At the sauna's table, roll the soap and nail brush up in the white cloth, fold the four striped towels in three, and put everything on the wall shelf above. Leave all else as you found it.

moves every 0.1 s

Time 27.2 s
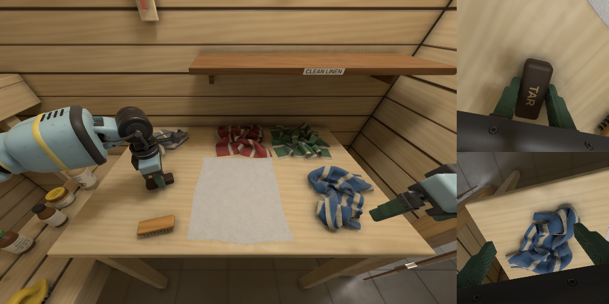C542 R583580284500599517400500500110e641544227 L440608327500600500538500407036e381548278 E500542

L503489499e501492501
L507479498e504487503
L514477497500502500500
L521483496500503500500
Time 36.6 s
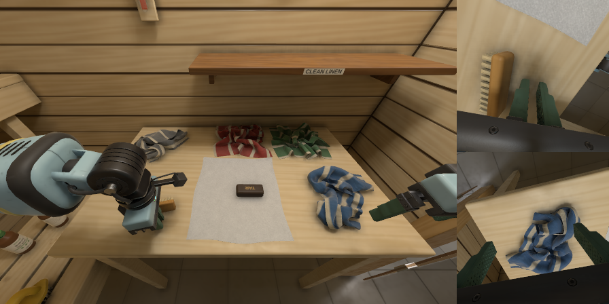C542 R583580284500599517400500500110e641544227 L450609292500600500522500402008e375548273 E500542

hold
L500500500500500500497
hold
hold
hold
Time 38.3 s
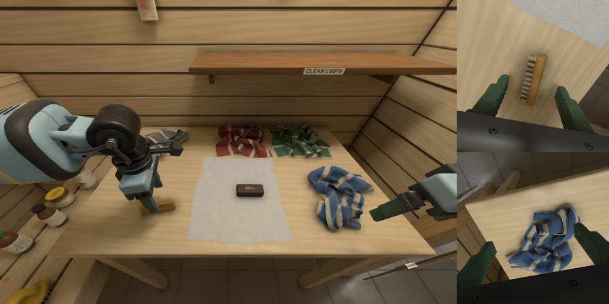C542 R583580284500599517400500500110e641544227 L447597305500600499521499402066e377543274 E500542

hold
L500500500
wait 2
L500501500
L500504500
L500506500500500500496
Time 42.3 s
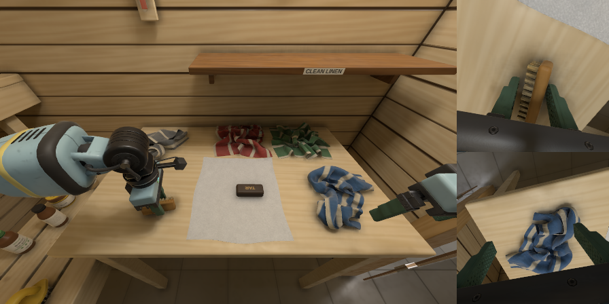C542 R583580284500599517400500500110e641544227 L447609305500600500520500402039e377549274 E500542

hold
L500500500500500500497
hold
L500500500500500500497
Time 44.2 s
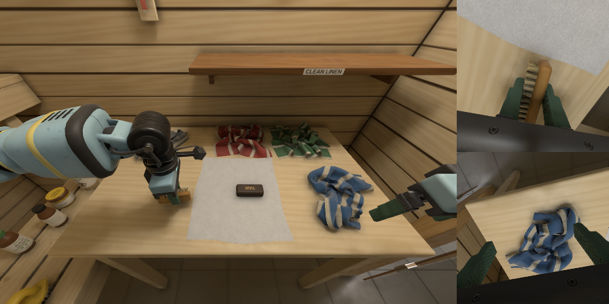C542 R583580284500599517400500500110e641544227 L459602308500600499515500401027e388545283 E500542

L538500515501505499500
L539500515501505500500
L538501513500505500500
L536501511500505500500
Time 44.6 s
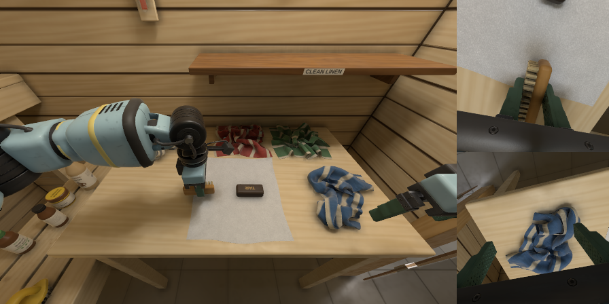C542 R583580284500599517400500500110e641544227 L475602314500600500507500400027e404546291 E500542

L532502508501505500500e532499510
L528503505501505500500e526499507
L520508503e520502505
L512512501
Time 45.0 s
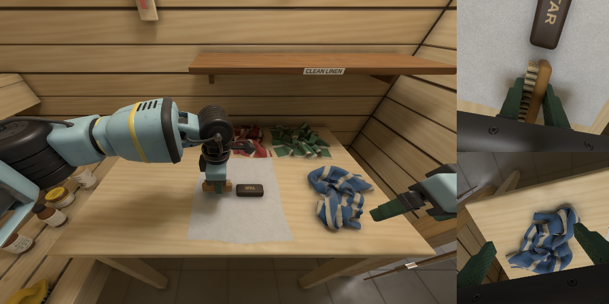C542 R583580284500599517400500500110e641544227 L488603317500600500500500400027e416546294 E500542

L505509500
L502503500500500499500
hold
hold
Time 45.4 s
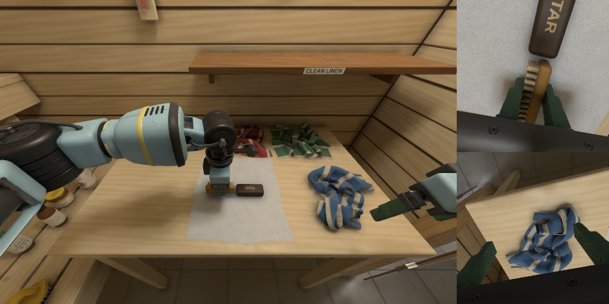C542 R583580284500599517400500500110e641544227 L491606318500600500500500400027e417547294 E500542

hold
L500501500
L500502500
L500503499
L501503499
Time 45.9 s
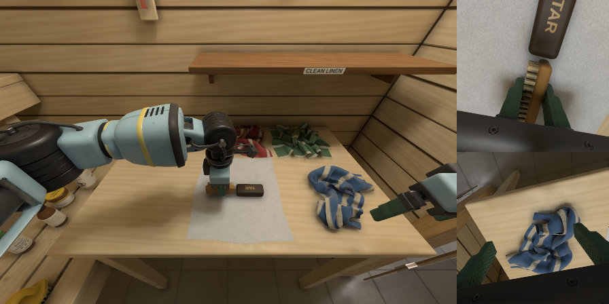C542 R583580284500599517400500500110e641544227 L491607317500600500500500400027e417548294 E500542

L501503500
L500503500
L500503500
L500503499
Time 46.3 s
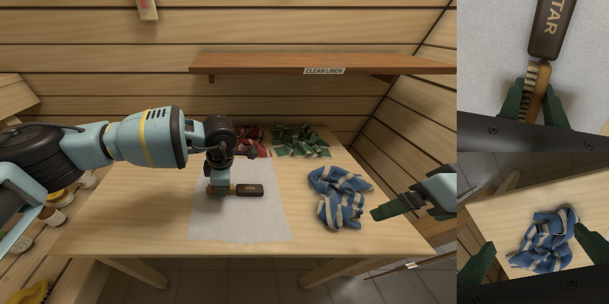C542 R583580284500599517400500500110e641544227 L491608317500600500500500400027e417548294 E500542

hold
L500502500
L500500500
hold
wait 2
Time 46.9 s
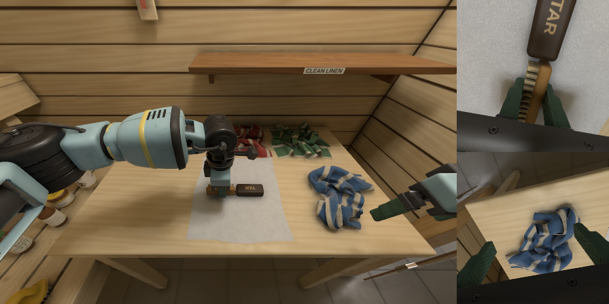C542 R583580284500599517400500500110e641544227 L491608317500600500500500400027e417548294 E500542

hold
hold
L499500500500500500523
hold
L500500500
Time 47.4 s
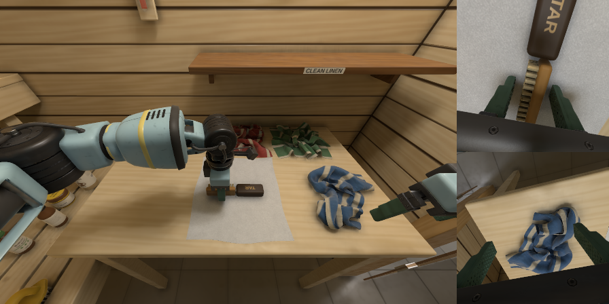C542 R583580284500599517400500500110e641544227 L491608317500600500500500400050e417548294 E500542

hold
hold
hold
R496500500500503502500 L500497500
R491501500499507504493 L500493500
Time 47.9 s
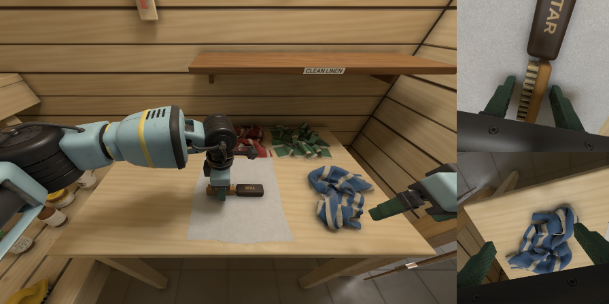C542 R582580284499599517400498503110e641544227 L491608317500600500500500400050e417548294 E500542

R486502500499512506500 L500488500500500498500
R482502501499515507492 L500485501
R480502501499516508500 L500485500500500498500
R480503501499516508496 L500486500500501498500
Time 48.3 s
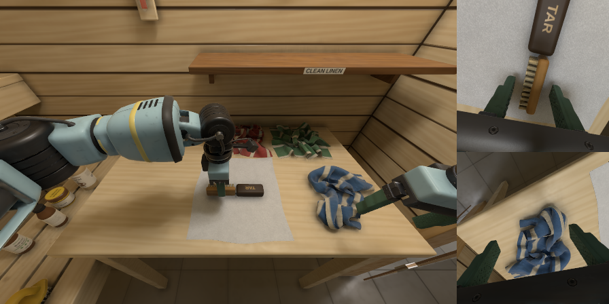C542 R574581284492598516404488525094e640543231 L491602317503600500500500400050e416546294 E500542

R480504501499516508500 L499488500500500497500
R479504502499516508495 L499489500500500497500
R479504502499516508500 L499492500500500498500
R479504501499516508494 L499494500500500498500
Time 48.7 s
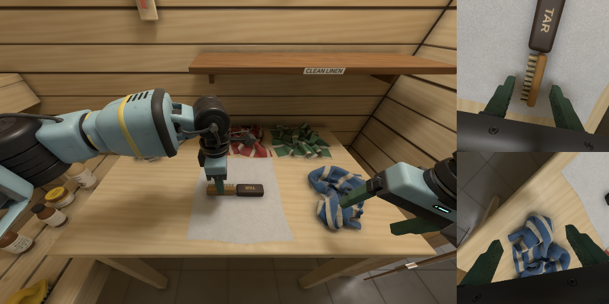C542 R565582285485597517415479547084e639543236 L490597317507600500499500400050e414544293 E500542

R478505501497516509500 L499497499500500496500
R477505502495515509493 L498498498500500494497
R477505502493514509500 L497500495500500493500
R477505502492513509493e495498516 L496500492500500492500
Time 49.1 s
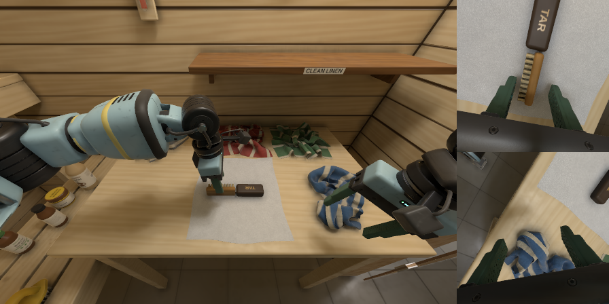C542 R557584285478596514428474565076e637543242 L490597316514599500499500400047e409546292 E500542

R476506502492513509500e494498515 L495500488500500491500
R475506502493514509493 L494500486500500491500
R474507503492514509500 L493501483499500491500
R475508504492513509492 L493500482499500491496
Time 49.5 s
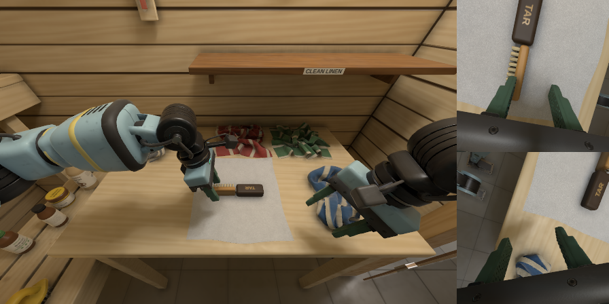C542 R545588287466594508450475583056e634544249 L487597309529596500500500400046e399549288 E500542

R475509504492513509500 L493500481500500491500
R475509504492514509493 L494500480500500492500
R475510504493514509500 L494500480500500492500
R476511504493514509493 L495500481500501491500
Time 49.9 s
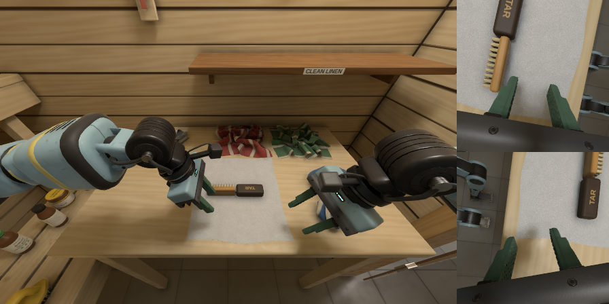C542 R534592288456589505471480594041e630547256 L484597301541591500500501400043e389553283 E500542

R477512504492513510500e493506510 L496500482499501491500
R478513504492513509500 L497502484499500491497e482507486
R479517505491513508500 L498509486500500492500
R480522504489512506500 L499515488500500492500
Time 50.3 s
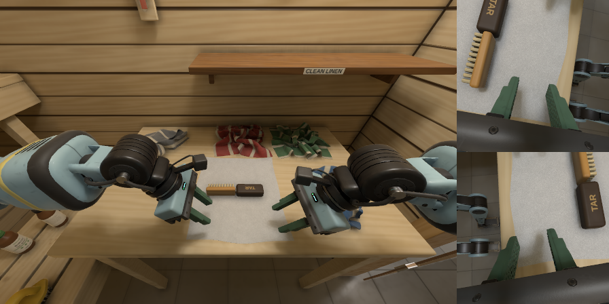C542 R525599290446584503492491599040e627550260 L483599294552585500499501400040e380557277 E500542

R485522503490509504500 L500518490499500494500
R489516502493507503500 L500516494500500496500
R495509501496504502500 L500509496
L500503498500500499500
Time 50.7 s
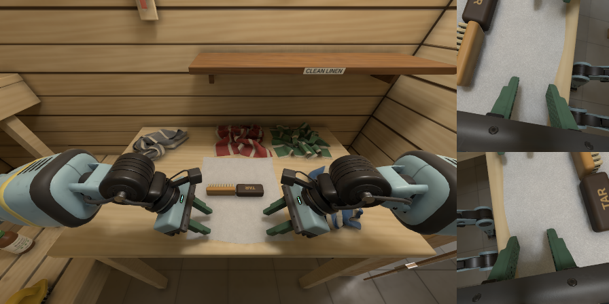C542 R521604291443582500501500600040e624554264 L483604291557583500499500400040e377562273 E500542

hold
hold
R500502497 L500502499
R500504494 L500504497
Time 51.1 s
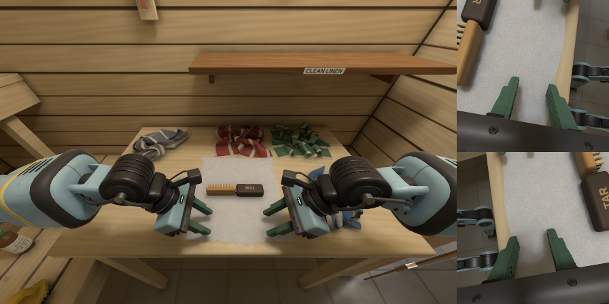C542 R521605290443582500501500600040e625555264 L483605291557582500499500400040e377562273 E500542

R500506492 L500505495
R500505493501500500500 L500505496500500499500
R500503496 L500503497
L500501499
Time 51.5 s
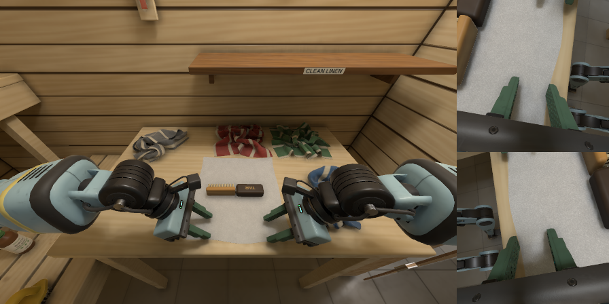C542 R521607287443582501501499600040e625556263 L483607290558582500499500400040e377564272 E500542

R500500500
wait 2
R500501500 L500501500
R500502500 L500503500
R500503500 L500503500
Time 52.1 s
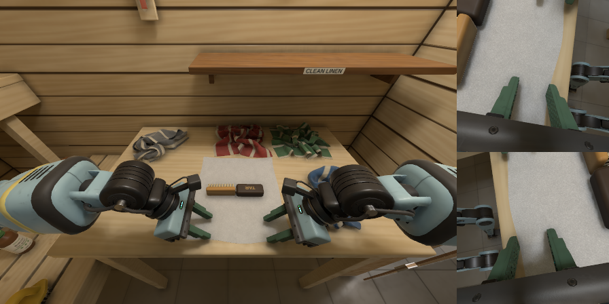C542 R521607287443582501501499600040e625556263 L483607290558582500499500400040e377564272 E500542

R500503500 L500503500
R500503500 L500503500
R500503500 L500503500
R500503500 L500503500
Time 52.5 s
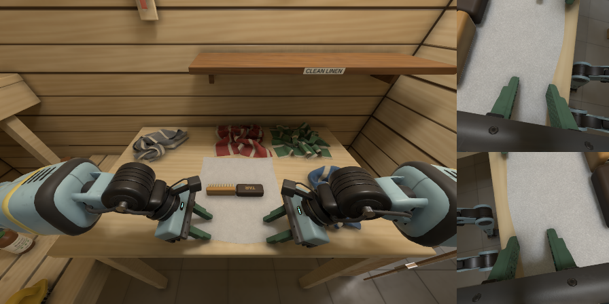C542 R521609287443582501501499600040e625556263 L483609290558582500499500400040e377565271 E500542

R500502500 L500503500
R500501500
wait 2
R500501500
R500502500 L500502500
L500503500
R500503500
R500503500500500500492 L500503500500499501490
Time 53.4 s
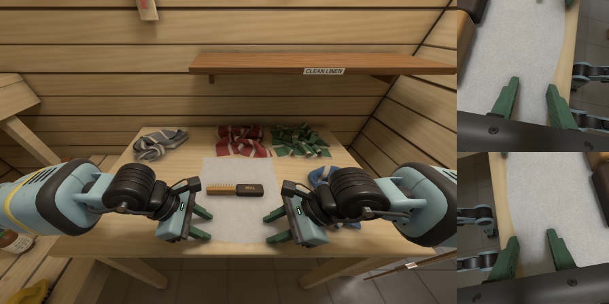C542 R521609287443582501501499600040e625557263 L483609290558582500499500400040e377565271 E500542

L500503500500499501490
R500502500
hold
R500503501500500500492 L499502501500500500493
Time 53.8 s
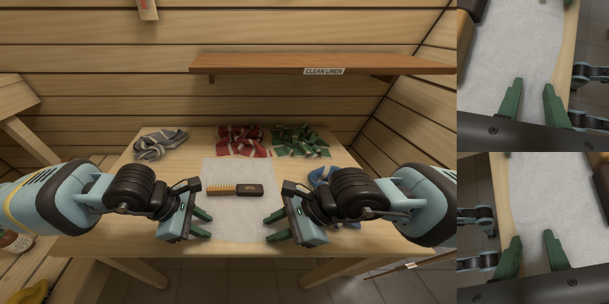C542 R521609287442582501500500600032e625557263 L483609290558582500500500400030e377565272 E500542

hold
R501502501 L500503501
hold
R500502501500500499490 L500503501500500501492
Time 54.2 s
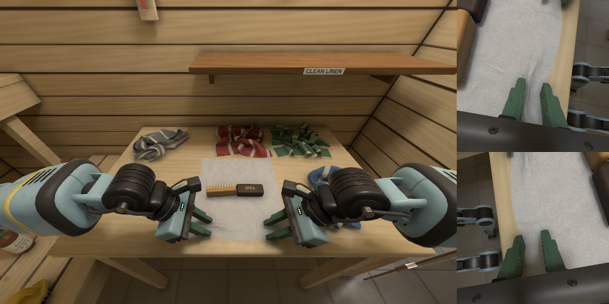C542 R521609287442581500500500600024e625557262 L483609290558581500500500400023e377565271 E500542

R500503501500500499490
hold
hold
R500502501500500500494 L499502501500500500493
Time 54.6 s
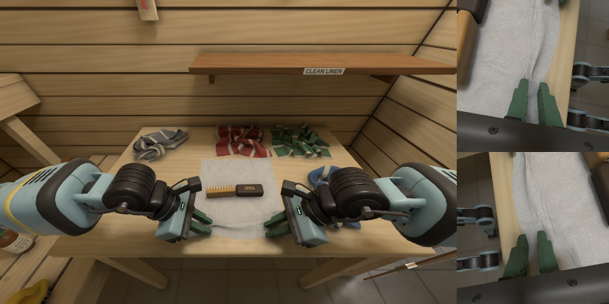C542 R521609287442582500500500600015e625557263 L483609290558582500500500400015e377565272 E500542

hold
L500503500500500501500
R500503500
R500503500500500499495 L500503500500500501495
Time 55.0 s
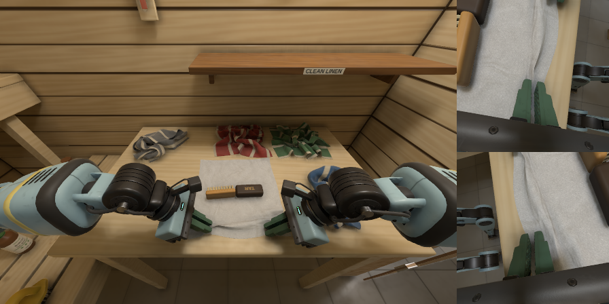C542 R521609287442582500500500600007e625557263 L483609290558582500500500400007e377565272 E500542

hold
R500503500500500500500
hold
R500502500
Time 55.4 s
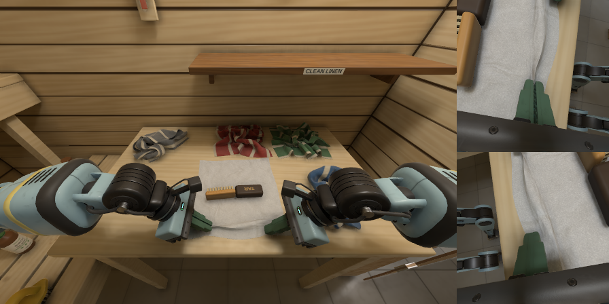C542 R521609287442582501500499600000e625557262 L483609290557582500500500400002e377565272 E500542

hold
hold
R500503500
hold
hold
hold
hold
hold
R500502500
hold
R500503500
hold
hold
hold
hold
hold
R500502500
hold
R500503500
hold
hold
hold
hold
hold
R500502500
hold
R500503500
hold
hold
hold
hold
hold
hold
R500502500
hold
R500503500
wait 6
R500502500
hold
R500503500
hold
hold
hold
hold
R500499501500500500507
R500497501499500499511
R500494502
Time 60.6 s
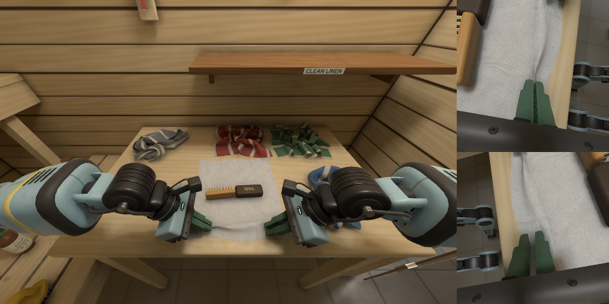C542 R521608287443582500500500600011e625557263 L483609290557582500500500400002e377565272 E500542

R500492503499500499522
R500494506
R500497508499500500519
R500500508
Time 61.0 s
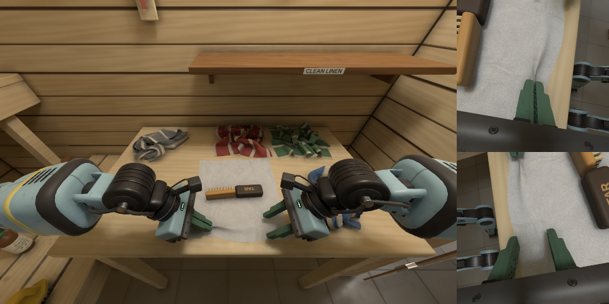C542 R521606290443582499500501600044e624556264 L483609290557582500500500400002e377565272 E500542

R500503505
R500505502
R500506501
R500504500
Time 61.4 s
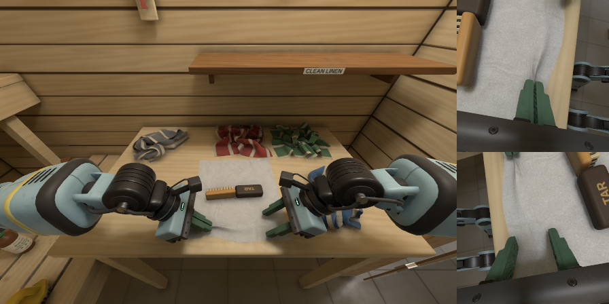C542 R521608291443582499500501600044e624557264 L483609290557582500500500400002e377565272 E500542

hold
hold
R501501500
R501503500
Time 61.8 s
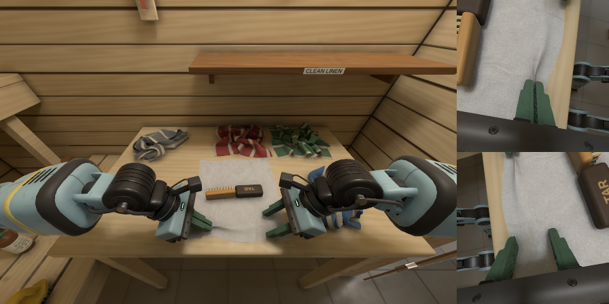C542 R521608291443582499500501600044e624557264 L483609290557582500500500400002e377565272 E500542

R500504500
R500504501
R500504501
R500505500
